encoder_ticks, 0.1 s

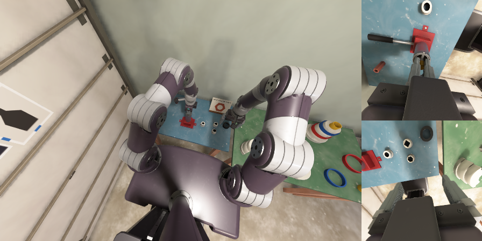R joints -1 26 27 105 -1 22 2, 413 -184 909, 0 0 -100, 0 -100 0, 94. L joints -14 40 31 83 1 27 -73, 463 87 854, -1 0 -100, -100 -5 1, 12. Torso joints 737. Base. Head 16 62. Camera 5 17 1594, 45 13 -88, 27 -96 0
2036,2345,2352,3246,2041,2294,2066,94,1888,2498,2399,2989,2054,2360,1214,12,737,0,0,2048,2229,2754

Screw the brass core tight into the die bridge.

2031,2360,2356,3237,2041,2285,2071,58,1887,2498,2398,2988,2054,2361,1209,24,737,0,0,2048,2228,2753
